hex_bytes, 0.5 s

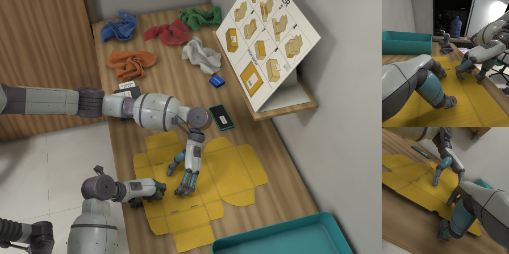R -154 1234 653, 17 98 5, 94 -17 29, 29, tips 24 23 133, 25 91 136, 8 54 93. L -61 1216 720, -53 78 -31, -36 12 92, 71, tips 29 -14 153, 30 -105 154, 8 -106 153. Base. Camera 1239, 0 78 63, 100 0 0

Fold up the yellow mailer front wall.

7FE89D6EA800800800C737FD8217FB8008008008008008008008008008008008005FA800800800800800800800800800800800800
